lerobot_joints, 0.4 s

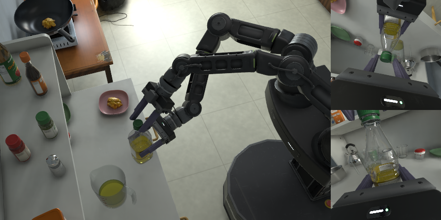R joints 47 71 42 104 -30 -43 130, 717 -140 854, 94 28 -18, 28 -96 0, 72. L joints -66 81 -63 53 10 48 55, 698 -144 1003, 69 20 -70, -28 96 0, 50. Torso joints 548. Camera 801 535 2048, -16 -55 -82, -95 31 -1
{"right_j1.pos": 47.4, "right_j2.pos": 71.4, "right_j3.pos": 42.3, "right_j4.pos": 104.5, "right_j5.pos": -30.1, "right_j6.pos": -42.8, "right_j7.pos": 129.7, "right_grip.pos": 66, "left_j1.pos": -65.6, "left_j2.pos": 81.4, "left_j3.pos": -62.5, "left_j4.pos": 52.9, "left_j5.pos": 10.2, "left_j6.pos": 48.4, "left_j7.pos": 55.3, "left_grip.pos": 46, "t1.pos": 547.7}

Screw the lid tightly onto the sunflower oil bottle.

{"right_j1.pos": 47.4, "right_j2.pos": 71.5, "right_j3.pos": 42.3, "right_j4.pos": 104.5, "right_j5.pos": -30.4, "right_j6.pos": -42.8, "right_j7.pos": 129.7, "right_grip.pos": 61, "left_j1.pos": -63.9, "left_j2.pos": 84.0, "left_j3.pos": -63.9, "left_j4.pos": 47.0, "left_j5.pos": 9.9, "left_j6.pos": 54.1, "left_j7.pos": 59.5, "left_grip.pos": 7, "t1.pos": 547.7}
